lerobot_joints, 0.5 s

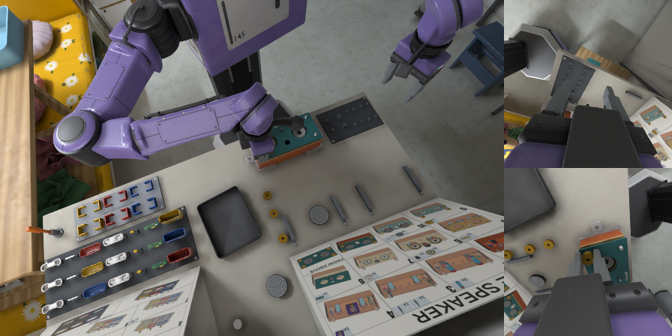R joints 86 59 94 129 -55 -112 -146, 389 -175 83, 0 0 -100, -95 31 0, 22. L joints 128 48 55 111 84 93 -62, 466 198 141, 0 0 -100, 100 5 0, 63. Torso joints 639. Base. Camera 643 -291 685, -36 11 -93, 54 83 -11
{"right_j1.pos": 85.6, "right_j2.pos": 58.6, "right_j3.pos": 94.1, "right_j4.pos": 128.5, "right_j5.pos": -55.2, "right_j6.pos": -111.9, "right_j7.pos": -145.6, "right_grip.pos": 24, "left_j1.pos": 127.9, "left_j2.pos": 48.1, "left_j3.pos": 55.5, "left_j4.pos": 111.3, "left_j5.pos": 83.8, "left_j6.pos": 92.7, "left_j7.pos": -61.7, "left_grip.pos": 67, "t1.pos": 639.1, "forward.pos": 0.0, "left.pos": 0.0, "turn_left.pos": 0.0}

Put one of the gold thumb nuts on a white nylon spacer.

{"right_j1.pos": 90.7, "right_j2.pos": 58.7, "right_j3.pos": 89.4, "right_j4.pos": 128.4, "right_j5.pos": -54.6, "right_j6.pos": -109.3, "right_j7.pos": -115.9, "right_grip.pos": 0, "left_j1.pos": 128.3, "left_j2.pos": 48.1, "left_j3.pos": 55.6, "left_j4.pos": 111.2, "left_j5.pos": 84.0, "left_j6.pos": 93.2, "left_j7.pos": -62.1, "left_grip.pos": 67, "t1.pos": 635.4, "forward.pos": 0.0, "left.pos": 0.0, "turn_left.pos": 0.0}
